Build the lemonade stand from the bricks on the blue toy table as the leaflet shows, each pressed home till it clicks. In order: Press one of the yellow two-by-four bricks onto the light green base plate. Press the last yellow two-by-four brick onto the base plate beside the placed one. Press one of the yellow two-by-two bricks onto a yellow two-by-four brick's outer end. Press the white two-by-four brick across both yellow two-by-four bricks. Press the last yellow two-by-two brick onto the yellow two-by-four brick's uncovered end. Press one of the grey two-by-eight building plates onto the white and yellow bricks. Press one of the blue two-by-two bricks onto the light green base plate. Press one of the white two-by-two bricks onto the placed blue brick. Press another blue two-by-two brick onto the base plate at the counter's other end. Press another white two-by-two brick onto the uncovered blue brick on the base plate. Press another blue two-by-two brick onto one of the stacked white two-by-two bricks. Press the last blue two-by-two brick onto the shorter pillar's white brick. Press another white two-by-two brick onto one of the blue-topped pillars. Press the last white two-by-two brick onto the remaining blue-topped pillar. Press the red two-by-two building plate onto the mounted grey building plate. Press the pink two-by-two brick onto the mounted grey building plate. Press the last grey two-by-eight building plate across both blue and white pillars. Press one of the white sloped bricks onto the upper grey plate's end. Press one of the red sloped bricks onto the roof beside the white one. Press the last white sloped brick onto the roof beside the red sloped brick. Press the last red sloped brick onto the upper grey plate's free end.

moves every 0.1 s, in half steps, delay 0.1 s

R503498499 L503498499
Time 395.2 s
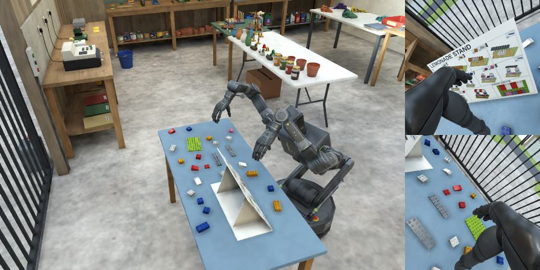C534 R531760682500600500422500438096t515488623i521606624m504606625r487607622l472604602e589747755 L576747570500600500578500562096t515512623i521394624m504394625r487393622l472396602e645747547

R504494501 L504494501
R506486502e497492501 L506484502e501490504
R508474503499500502500e496482505 L508472503499500502500e504480508
R508464503e497468508 L508462503e506472508
R506458502499500502500e500456506 L508460503499500502500e504468512
R504454501e502446505 L506454502e506462515
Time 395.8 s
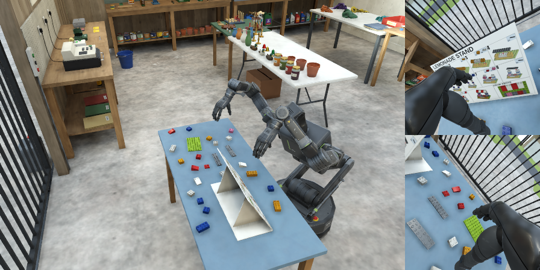C534 R532756682500600499422499438096t515488623i521606624m504606625r487607622l472604602e589743756 L577742570500600500578501562096t515512623i521394624m504394625r487393622l472396602e646743549

R504446501e505440504 L504448501e504458518
R504442501e505436504 L504442501e506454521
R503446499499500502500e505436504 L503448499499500502500e506454519
R503452499e506438506 L503452499e509456516
R503452499e507438504 L503454499e509456516
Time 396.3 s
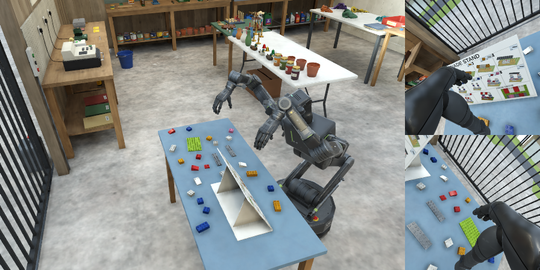C534 R532743683499600499422499438096t515488623i521606624m504606625r487607622l472604602e590728758 L578729571499600499578501562096t515512623i521394624m504394625r487393622l472396602e648731553

R503452499e508438503 L503452499e509454518
R503454499e508440502 L503456499e509456518
R502458501e507444504 L503460499e508458515
R502456501e505444504 L502458501e507458517
R503452499e506442502 L502452501e507454519
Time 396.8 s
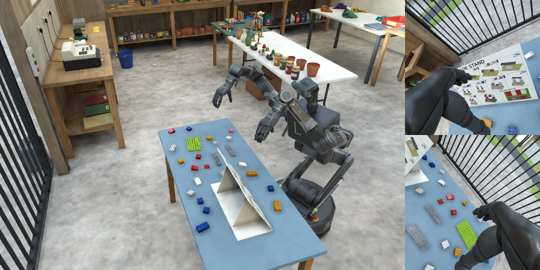C534 R532732683499600499422499438096t515488623i521606624m504606625r487607622l472604602e592713758 L578718571499600499578501562096t515512623i521394624m504394625r487393622l472396602e651720557

R504452499e506442502 L504452499e507454519
R503454499e506444502 L503456499e507456517
R503458499e506446502 L503460499500500500500e508458515
R503460499e504448501 L503460499e505460516
R503454499e504446499 L503456497e505456518
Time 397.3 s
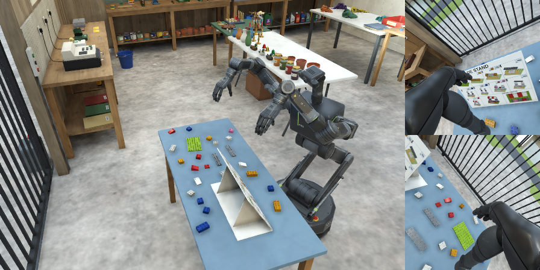C534 R532721683499600499422499438096t515488623i521606624m504606625r487607622l472604602e594698759 L578707571499600499578501562096t515512623i521394624m504394625r487393622l472396602e653709561

R503454499500500500500e504446499 L503454499e505456518
R503456499e504448499 L503458499e503458516
R503454499e503450499 L503456499500500500500e503458518
R501456498e503450499 L503458499e503458516
R503456499e503450499 L503456499e503458516
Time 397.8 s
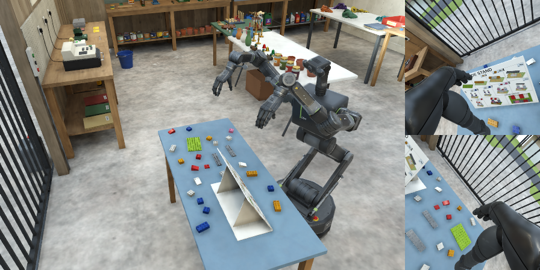C534 R532710682499600499422499438096t515488623i521606624m504606625r487607622l472604602e595684759 L577697570499600499578501562096t515512623i521394624m504394625r487393622l472396602e654699565

R503458499500500500500e502452501 L503460499e502460513
R503454499e503450499 L501456498e502458515
R501454498500500500500e503450499 L501458498e502458515
R503456499e503452499 L503456499500500500500e500458515
R503458499e500454500 L503458499e500460515
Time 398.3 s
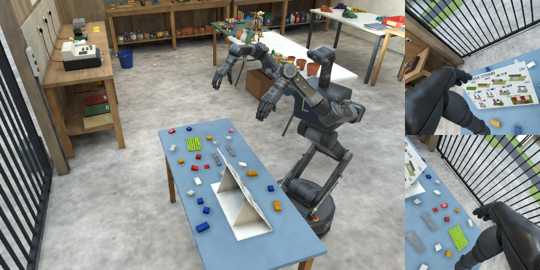C534 R531699682499600499422499438096t515488623i521606624m504606625r487607622l472604602e596671758 L577686570499600499578501562096t515512623i521394624m504394625r487393622l472396602e655688568

R503454499e500452500 L503454499e500458515
R502452501500500500500e501452498 L503456499e498458514
R503454499e501456498 L503458499e498460514
R503462499e498462499 L503462499500500500500e496466511
R503468499e497464503 L503468497e496472507
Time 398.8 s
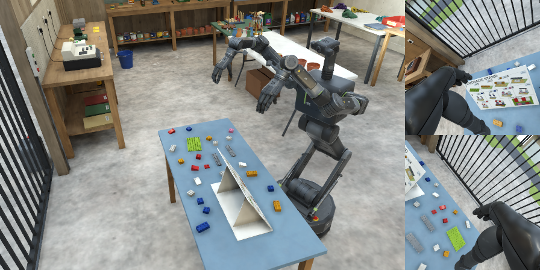C534 R531689682500600500422500438096t515488623i521606624m504606625r487607622l472604602e596659758 L577676570500600499578501562096t515512623i521394624m504394625r487393622l472396602e655678572

R501474498e497470503 L503476499e496478505
R503484499500500500500e496482501 L503484499e494488505
Re496496501 Le494500506
R504496499
hold
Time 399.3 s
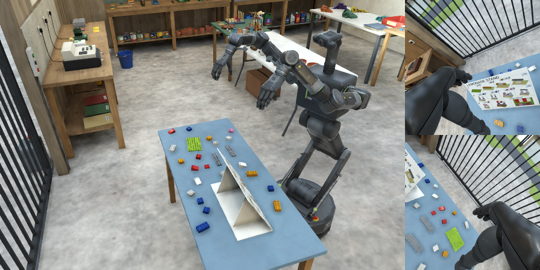C534 R531684682500600500422500438096t515488623i521606624m504606625r487607622l472604602e596653758 L576671570500600500578500562096t515512623i521394624m504394625r487393622l472396602e654674573

hold
hold
R504498501
R501508504501498498500
R499524510503496499500
R500538515503494497500e486538517 L502498501
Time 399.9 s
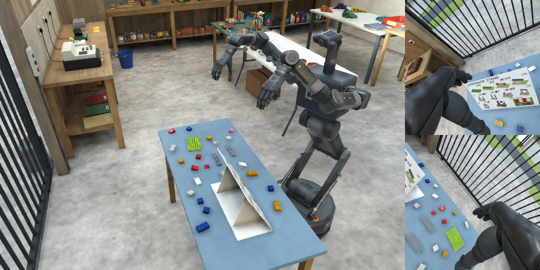C534 R531685682500600500422500437096t515488623i521606624m504606625r487607622l472604602e596654758 L576671570500600499578500562096t515512623i521394624m504394625r487393622l472396602e654674573

R500550519503490497500e482554524
R500564521501488496500e482564526
R503576524503486497500e483570526
R507586525504486495500e485582529
R509592526503484497500e489594530
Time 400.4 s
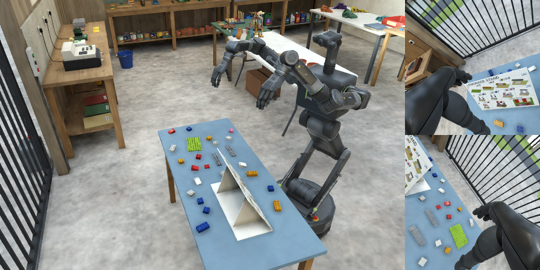C534 R530700687503600502428504431096t515488623i521606624m504606625r487607622l472604602e592667764 L576671570500600499578500562096t515512623i521394624m504394625r487393622l472396602e654674573

R513600525501484496500e495604530
R519608525501482496500e500614527 L504498499
R526608523501482498500
R531610522498482499500
R536610518498484499500
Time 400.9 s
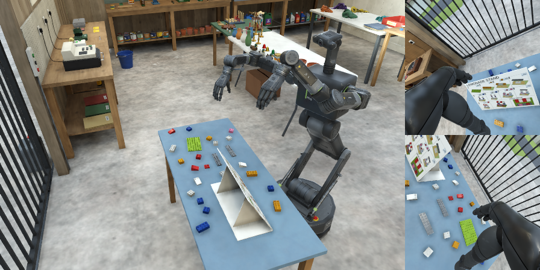C534 R533726694506600504439507421096t515488623i521606624m504606625r487607622l472604602e591693771 L576671570500600499578500562096t515512623i521394624m504394625r487393622l472396602e654674573

R541606515498484499500
R545598512497486501500
R547592510497488503500e554606502
R550588507497490503500e560602496
R549578505497492503500e562596490
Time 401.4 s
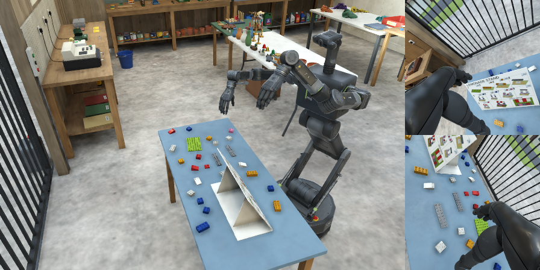C534 R543753697505600502450505414096t515488623i521606624m504606625r487607622l472604602e601724773 L576671570500600499578500562096t515512623i521394624m504394625r487393622l472396602e654674573

R549570505499492504500e563588486
R547560504499494504500e562576484
R544552501e560564483
R540546500499498502500e556554482
R534536500499498502500e550546482
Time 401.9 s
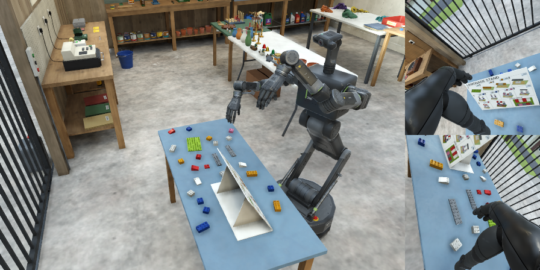C534 R554770698502600501454501411096t515488623i521606624m504606625r487607622l472604602e617745770 L576671570500600499578500562096t515512623i521394624m504394625r487393622l472396602e654674573

R529528501e542536486
R523520501499500502500e533526489
R516512501e523518493
R509504499
R504500499
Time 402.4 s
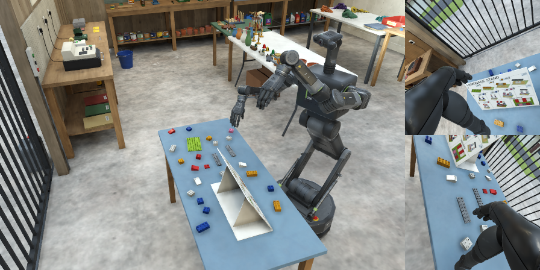C534 R561778699500600500455500411096t515488623i521606624m504606625r487607622l472604602e627753766 L576671570500600499578500562096t515512623i521394624m504394625r487393622l472396602e654674573

hold
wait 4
R503496497
hold
R503496499
hold
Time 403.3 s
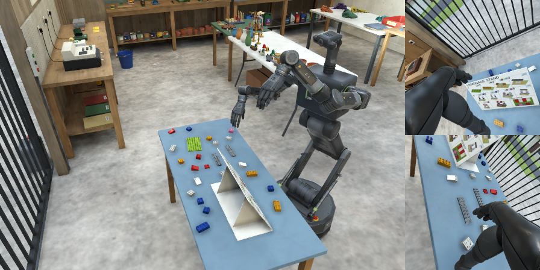C534 R561778699500600500455500411096t515488623i521606624m504606625r487607622l472604602e627754766 L576671570500600499578500562096t515512623i521394624m504394625r487393622l472396602e654674573

hold
L522526496502510501500e521520465
L542558492502520501500e547542431
L565592487503530499500e575574408
L576610486502538501500
L581622488501542498500
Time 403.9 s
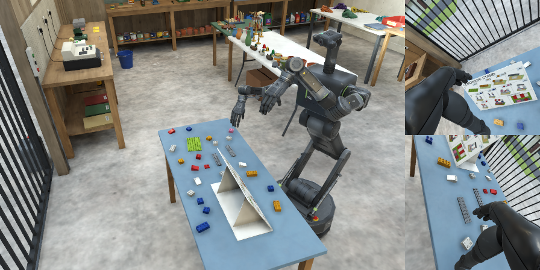C534 R561778699500600500455500411096t515488623i521606624m504606625r487607622l472604602e627753766 L583681569500600500585500553096t515512623i521394624m504394625r487393622l472396602e662682562

L580616491500540500500
L580618491503532499500
L583620490503524499500
L583618488
L579614489
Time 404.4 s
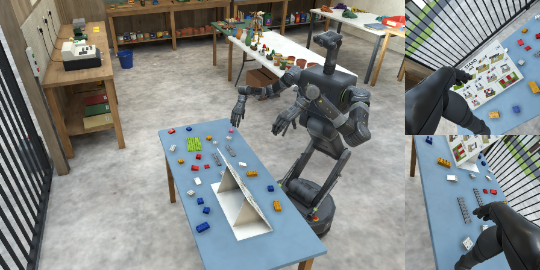C534 R561778699500600500455500411096t515488623i521606624m504606625r487607622l472604602e627754766 L603711566500600500597500525096t515512623i521394624m504394625r487393622l472396602e685708547

L564594490
L547568491
L526538496
hold
hold
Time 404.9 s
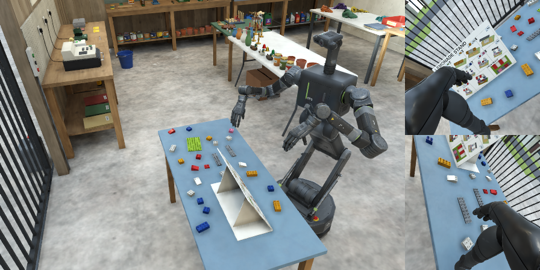C534 R562777699500600500455500411096t515488623i521606624m504606625r487607622l472604602e627754766 L617732564500600500597500524096t515512623i521394624m504394625r487393622l472396602e705721545

hold
R501498498
L501500498500502500500
L501498496
L501498496500500500500
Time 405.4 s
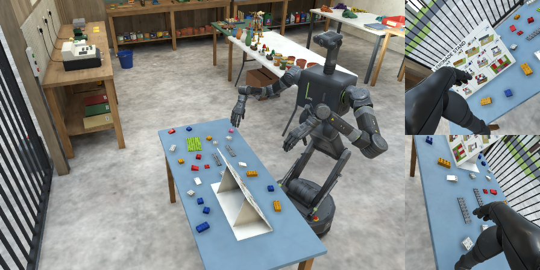C534 R561777699500600500455500411096t515488623i521606624m504606625r487607622l472604602e627754766 L617732564500600501597500523096t515512623i521394624m504394625r487393622l472396602e705722545

hold
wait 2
E492508
E469530
E436561
E403592
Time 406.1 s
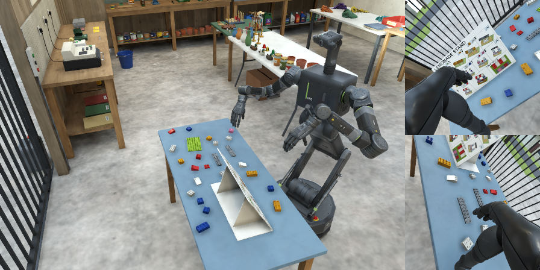C534 R561777699500600500455500411096t515488623i521606624m504606625r487607622l472604602e627754766 L617732564500600500597500523096t515512623i521394624m504394625r487393622l472396602e705721545

E383611
E381613
E397598
E430567
hold
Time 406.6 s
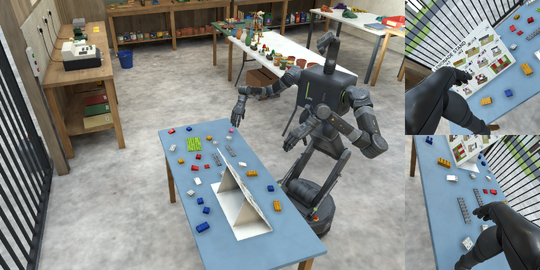C534 R561777699500600500455500411096t515488623i521606624m504606625r487607622l472604602e627754766 L617732564500600500597500523096t515512623i521394624m504394625r487393622l472396602e705721545

hold
hold
hold
hold
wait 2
E510500
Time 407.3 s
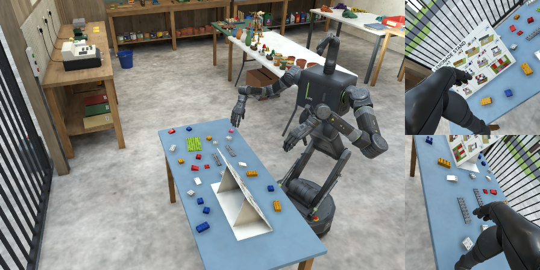C534 R561777699500600500455500411096t515488623i521606624m504606625r487607622l472604602e627754766 L617732564500600500597500523096t515512623i521394624m504394625r487393622l472396602e705721545

E534500
E568500
E602500
E628500
E644500
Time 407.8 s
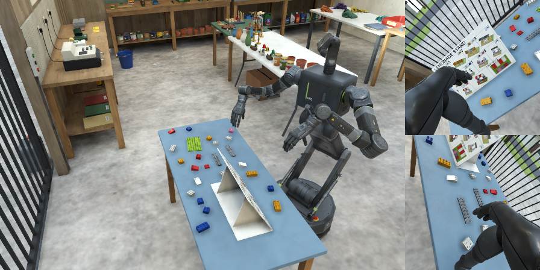C534 R561777699500600500455500411096t515488623i521606624m504606625r487607622l472604602e627754766 L617732564500600500597500523096t515512623i521394624m504394625r487393622l472396602e705721545

E646500
E634500
E609500
E575500
hold
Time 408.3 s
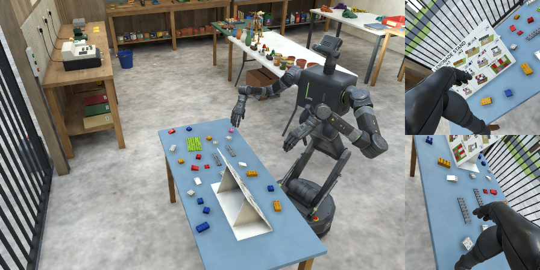C534 R561777699500600500455500411096t515488623i521606624m504606625r487607622l472604602e627754766 L617732564500600501597500523096t515512623i521394624m504394625r487393622l472396602e705721545

hold
hold
hold
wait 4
Li501500500r500508501l500501501
Li502500500m501500500r500538496l502520507
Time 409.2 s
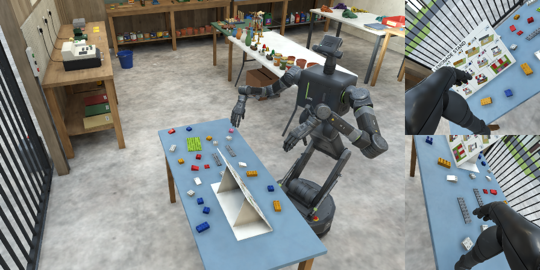C534 R561777699500600500455500411096t515488623i521606624m504606625r487607622l472604602e627754766 L617732564500600501597500523096t515512623i521394624m504394625r487394622l472396602e705721545

Li502500500m502500500r502562471l505552498
Lr502551451l507561471
Lr503523453l505538452
Ll502511465
Ll500499484
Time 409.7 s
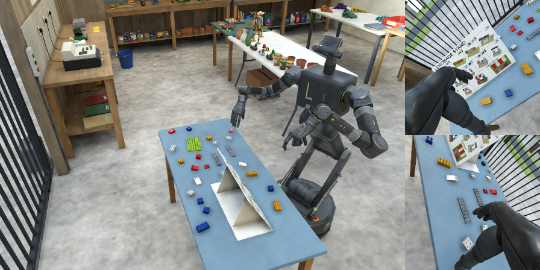C534 R561777699500600500455500411096t515488623i521606624m504606625r487607622l472604602e627754766 L617732564500600500597500523096t515512623i523394624m506394625r490460571l479462568e705721545

Lr500500498
L496514492500502500500t500495501i500509501m500506500r500500499l500500497
L488540480500504500500t500489501i500514501m500511500e512510504
L478570467500508500500t500489501i501513500m500512500
L469594455500510500500t500488500i501511500m500512500
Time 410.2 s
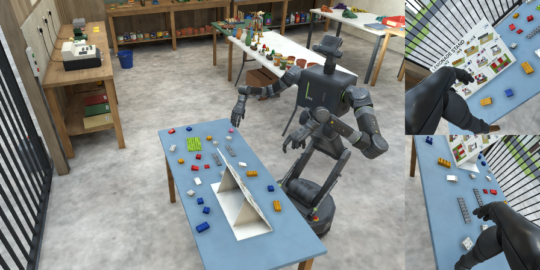C534 R561777699500600500455500411096t515488623i521606624m504606625r487607622l472604602e627754766 L616737562500600500598499521085t515504624i523407625m506402625r490460566l478461560e706723545

L464612449500512500500t500488500i500512500m500512500
L463616447500512500500t500488500i500511500m500512500
L463616447499512502500t500489500i500505500m500510500
L463614450499512502500t500496500i500503500m500505500
L463614450499512502500t500497500m500503500
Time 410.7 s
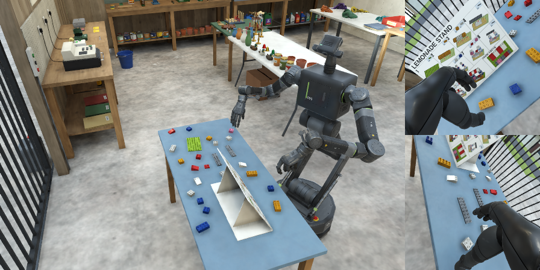C534 R561777699500600500455500411096t515488623i521606624m504606625r487607622l472604602e627753766 L606765549501600501599499511051t515486624i524421625m506420625r490460566l478461559e707732549

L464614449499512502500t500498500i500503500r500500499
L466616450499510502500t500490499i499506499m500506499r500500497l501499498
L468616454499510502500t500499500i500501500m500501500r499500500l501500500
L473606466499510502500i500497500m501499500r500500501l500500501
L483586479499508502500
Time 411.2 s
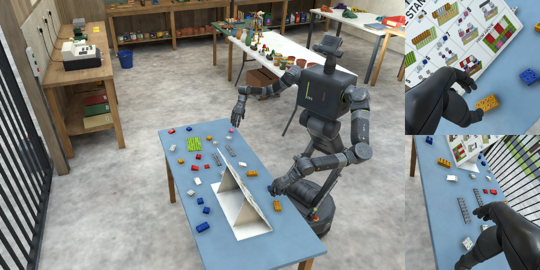C534 R561777699500600500455500411096t515488623i521606624m504606625r487607622l472604602e627753766 L598795537501600500600499501042t515481624i523425625m506424625r490460565l479461559e697740555

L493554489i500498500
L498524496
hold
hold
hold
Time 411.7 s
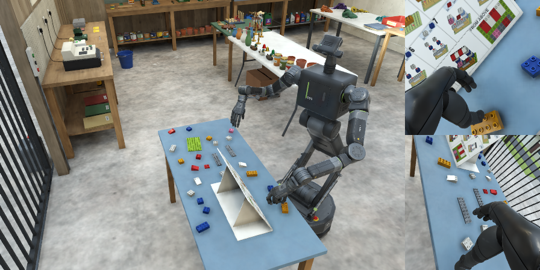C534 R561777699500600500455500411096t515488623i521606624m504606625r487607622l472604602e627753766 L596804536501600500600499498047t515484624i524422625m507422625r490460566l478461560e691743559

hold
hold
L511478496502506501500
L526460493502514501500
L556466483499520502500e552484473
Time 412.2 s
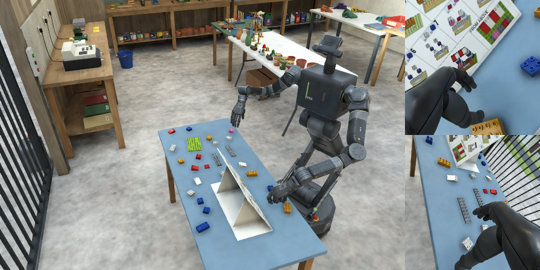C534 R561778699500600500455500411096t515488623i521606624m504606625r487607622l472604602e627753766 L597802535500600500600500496047t515484624i524422625m507422625r490460566l478461560e692743559

L577494480500522500500
L568522482500518500500
L537534491502512501500
L511528499
hold
